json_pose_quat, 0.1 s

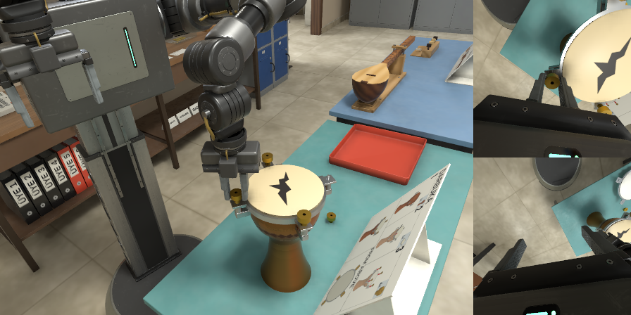R 359 -144 545, 0 0 -100, 0 100 0, 110. L 526 85 310, 0 0 -100, 71 70 0, 27. Base. Camera 989 -207 780, -69 45 -57, 60 79 -10
{"right": {"position": [0.359, -0.144, 0.545], "rotation": [0.001, 0.000, 1.000, 0.001], "gripper": 0.110}, "left": {"position": [0.526, 0.085, 0.310], "rotation": [0.002, 0.386, 0.922, 0.000], "gripper": 0.027}, "base": [0.000, 0.000, 0.000]}

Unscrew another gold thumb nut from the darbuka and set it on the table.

{"right": {"position": [0.360, -0.143, 0.545]}, "left": {"position": [0.526, 0.086, 0.310], "rotation": [0.002, 0.230, 0.973, 0.000], "gripper": 0.042}}
